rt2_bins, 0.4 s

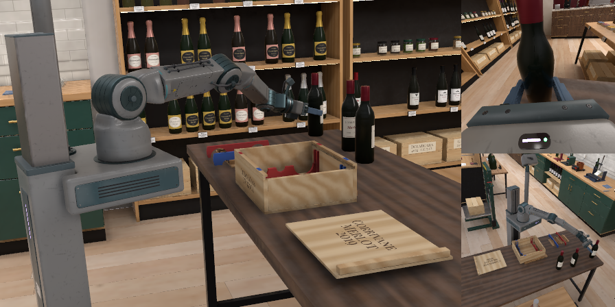R 912 270 914, 95 -5 -31, -5 -100 1, 59. Base. Camera -412 -1408 1306, 48 84 -25, 86 -50 -5

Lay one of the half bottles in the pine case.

0 128 128 155 127 128 128 143 128 128 128
